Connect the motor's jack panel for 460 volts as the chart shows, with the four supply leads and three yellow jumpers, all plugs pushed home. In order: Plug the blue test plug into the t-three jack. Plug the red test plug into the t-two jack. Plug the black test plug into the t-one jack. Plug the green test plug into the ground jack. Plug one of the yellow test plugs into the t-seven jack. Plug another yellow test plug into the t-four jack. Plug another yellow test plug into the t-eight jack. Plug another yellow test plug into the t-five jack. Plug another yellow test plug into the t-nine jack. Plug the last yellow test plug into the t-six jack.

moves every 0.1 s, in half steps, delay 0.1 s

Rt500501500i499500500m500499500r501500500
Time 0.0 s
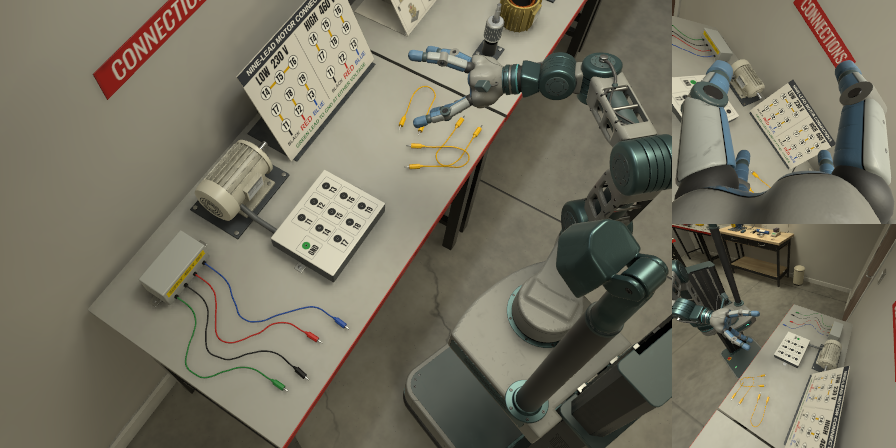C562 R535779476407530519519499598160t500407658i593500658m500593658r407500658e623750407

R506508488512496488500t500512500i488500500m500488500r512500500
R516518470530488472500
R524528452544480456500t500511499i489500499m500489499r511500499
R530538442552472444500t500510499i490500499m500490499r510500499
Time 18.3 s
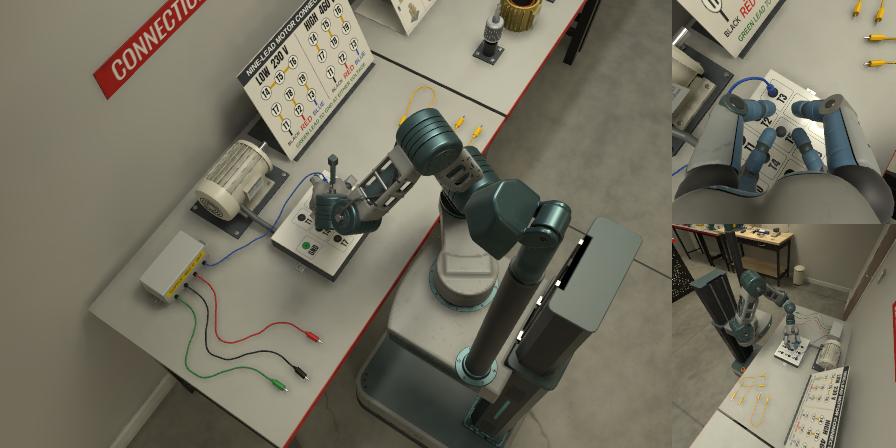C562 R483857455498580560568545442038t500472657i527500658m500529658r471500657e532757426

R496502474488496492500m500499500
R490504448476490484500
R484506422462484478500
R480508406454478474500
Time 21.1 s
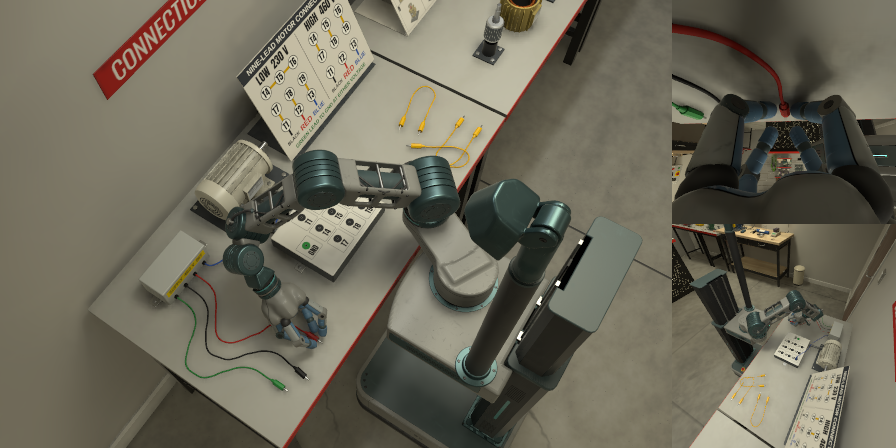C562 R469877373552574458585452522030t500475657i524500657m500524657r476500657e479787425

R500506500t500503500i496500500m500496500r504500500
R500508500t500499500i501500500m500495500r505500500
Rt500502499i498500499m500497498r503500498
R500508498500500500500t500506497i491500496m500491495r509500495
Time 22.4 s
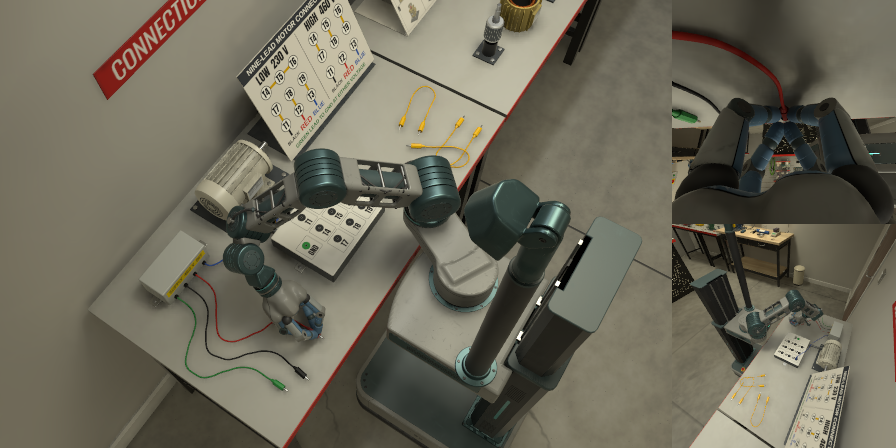C562 R470877376553576462585451521009t500482656i518500656m500510653r490500653e480785425

R516460582530496486500i485500492m500492495r508500495
R518460582526496480500
R516462580520496474500t500510495
R510468576514498468500
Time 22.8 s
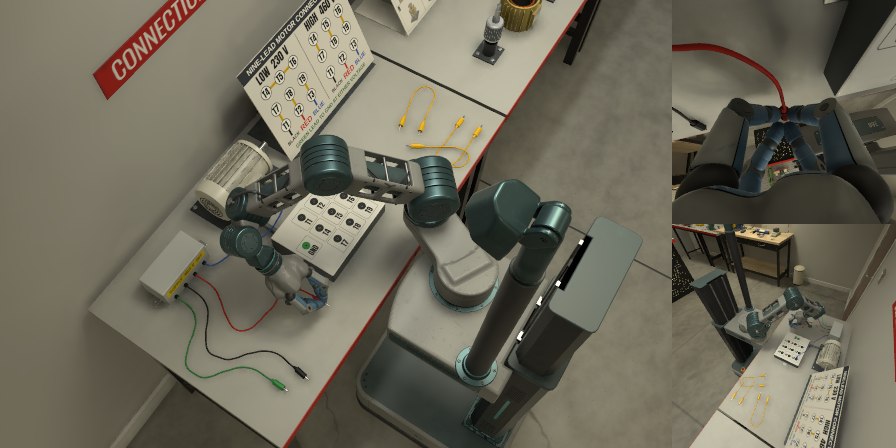C562 R474867394561577479580441512009t500482656i518500656m500510653r490500653e482779429

R498488568508500468500
R488508558502500474500e438522510
R492520536500500484500e464518506
R502522516e488514504
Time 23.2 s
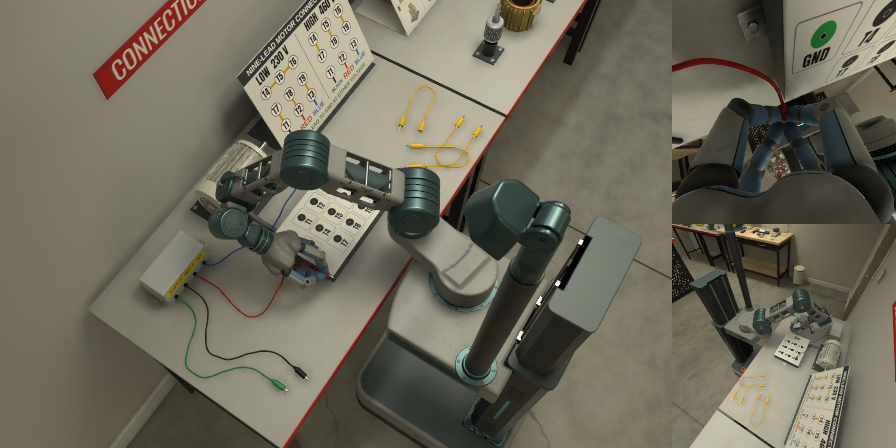C562 R475864409575564483566425508008t500482656i518500656m500510653r490500653e471781433

R506514506
Rt500508497i487500494m500494497r505500497
Rt500504499i493500497m500499500r501500500
Rt500503499i494500498m500501501r499500501
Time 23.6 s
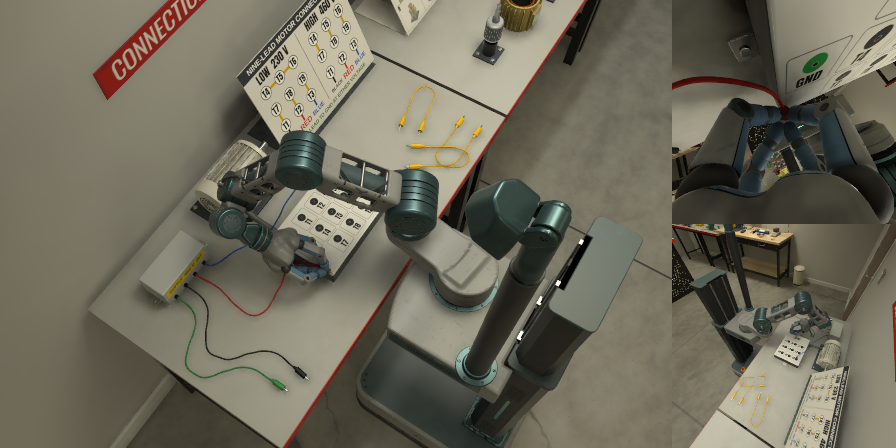C562 R475867411577562483564423508009t500482656i518500656m500510653r490500653e470783434

Rr499500501
Rt500502499i496500498m500502501r498500501
R500502502t500499500i499500500m500506502r494500502
R500504502t500498501i501500501m500509503r492500503
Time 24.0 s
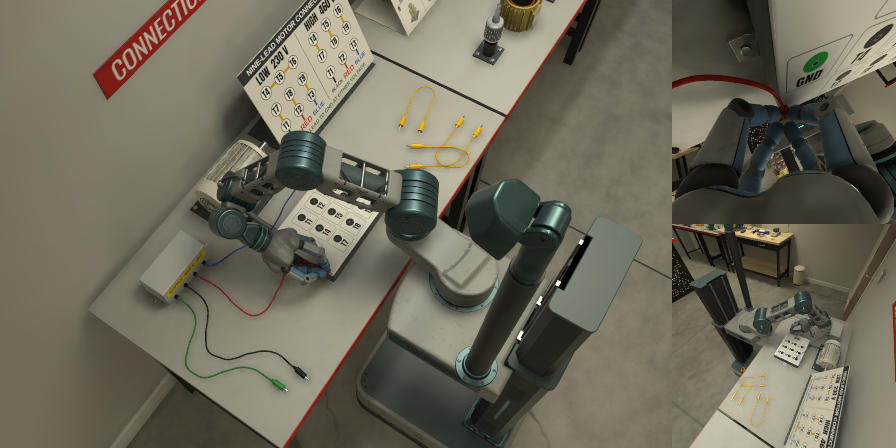C562 R475867411577562483564423508011t500481657i519500657m500512655r488500655e470783434

R502506502t500498501i501500501
R502508504t500498501
R500508504
R500506500t500499500
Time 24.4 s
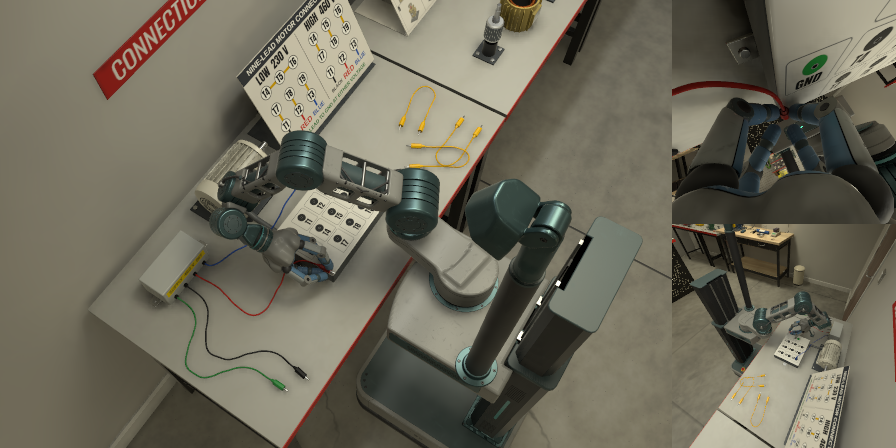C562 R476867412577562484564423508022t500479657i521500658m500520657r480500657e471783435

Rr499500500
hold
hold
R498498496t500504499i494500498m500495498r505500498
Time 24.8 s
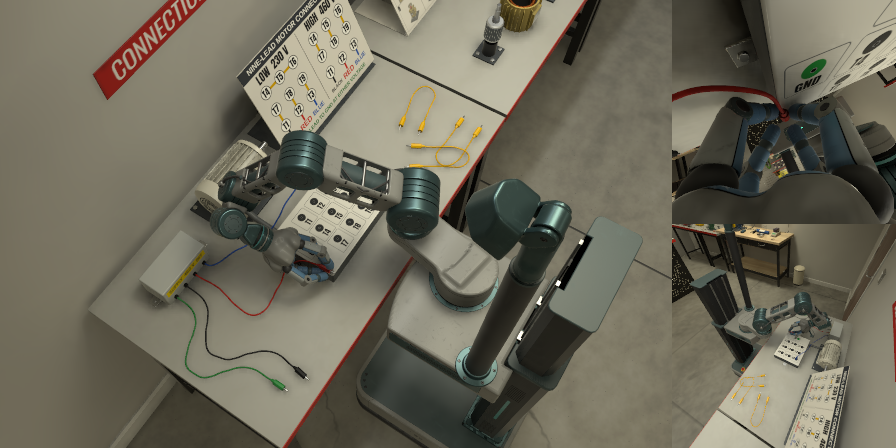C562 R476868412577562484564423508023t500478658i521500658m500520657r479500657e470784435

R496492494500502502500t500511495i483500492m500484492r517500492
R496482494506510510500t500518490i473500484m500474485r526500485
R496472496512520520500t500519489i472500482m500475484r524500484
R498468500518528528500i473500483m500482488r517500488
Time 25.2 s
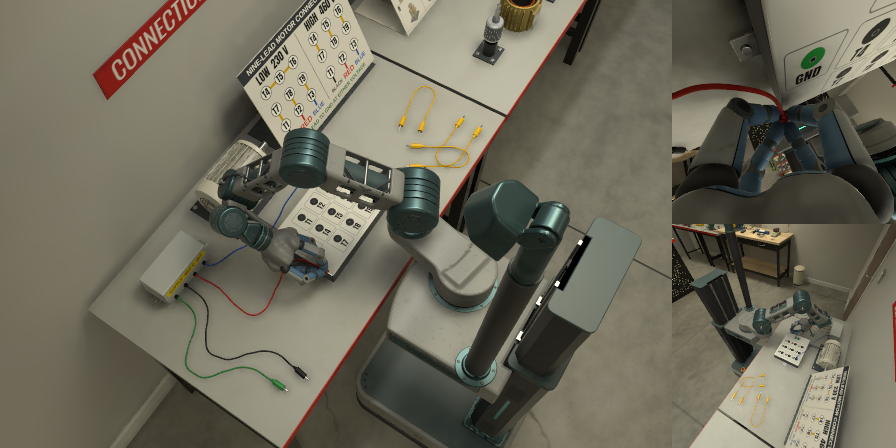C562 R474866411573566482568426502009t500481656i518500656m500509652r491500652e472781435

R498472506524534532500t500516491i474500484m500483489r517500489
R498480516528534534500
R498486526532532534500
R496490536536530534500
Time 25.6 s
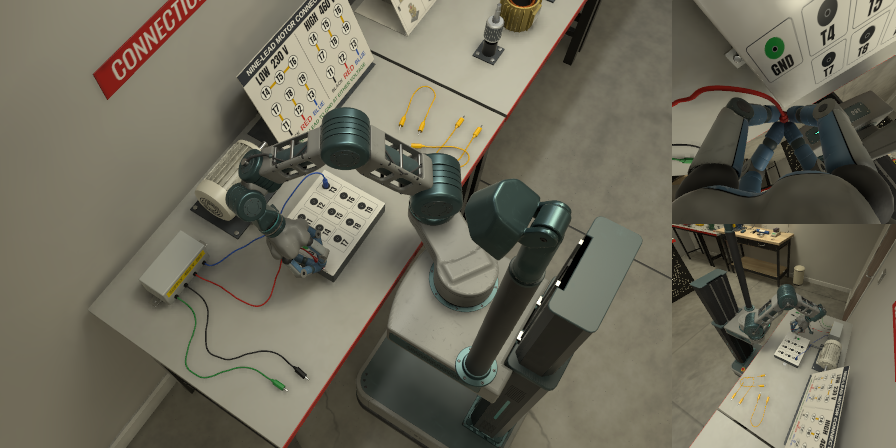C562 R473861413551584482580446472009t500482656i518500656m500509652r491500652e493770438

R496490546538528532500
R494488556542524530500e584466478
R492486564546520528500e564466472
R490486570550516526500
